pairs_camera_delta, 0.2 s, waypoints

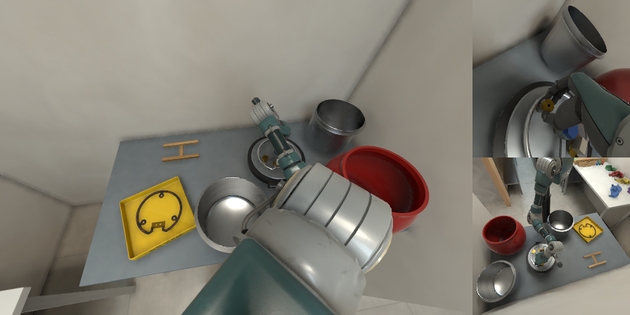R 188 -89 816, 1 56 83, 95 -25 16, 20, tips 16 29 124, 24 65 126, 6 64 125, -10 43 56, -22 42 51. Base. Head -48 56. Camera 733, 0 -56 -83

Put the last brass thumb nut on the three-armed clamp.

position x=-1 y=-1 z=+1 rotation rx=-0.1 ry=-4.2 rz=-6.2 grip=+2 thumb thumb_x=+0 thumb_y=+0 thumb_z=+0 index index_x=+0 index_y=+2 index_z=+0 middle middle_x=+0 middle_y=+2 middle_z=+0 ring ring_x=-1 ring_y=-1 ring_z=+0 little little_x=+1 little_y=-1 little_z=+1 | base forward=+0 left=+0 turn_left=+0.0 | head pan=+0.1 tilt=+0.0
